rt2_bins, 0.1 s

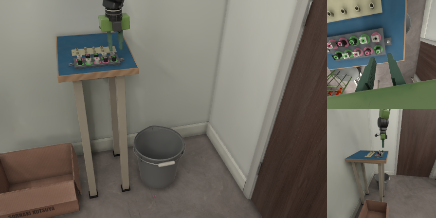R 893 -144 862, 0 0 -100, 78 -63 0, 30. Camera -45 -848 1401, 73 37 -58, 48 -88 4

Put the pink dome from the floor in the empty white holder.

0 125 113 128 128 128 124 182
